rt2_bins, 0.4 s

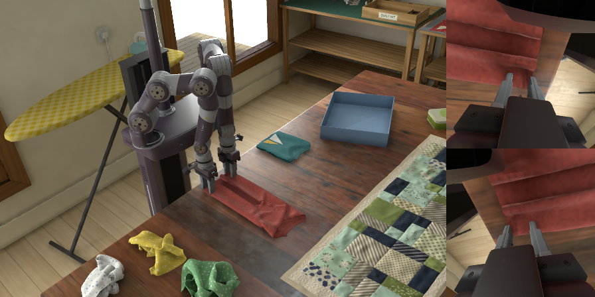R 237 -57 18, 1 1 -100, 100 -7 1, 36. L 240 77 24, 0 0 -100, -100 6 0, 33. Base. Camera 1377 -995 1214, -61 56 -56, 72 69 -9

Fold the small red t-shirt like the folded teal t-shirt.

0 128 128 128 128 128 128 156 128 128 127 128 128 128 158 128 128 128
